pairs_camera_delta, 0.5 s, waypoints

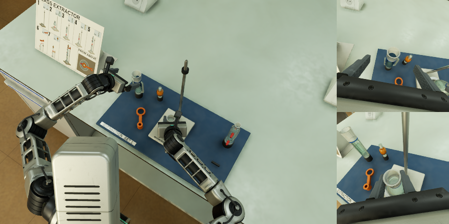R 10 29 1174, -5 -41 91, 100 -2 5, 36. L -177 -145 1175, 45 -22 87, 79 54 -27, 110. Camera 1193, 3 -48 -88

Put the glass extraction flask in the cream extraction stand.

R: position x=+0 y=+4 z=+8 grip=-6 | L: position x=+0 y=+0 z=+0
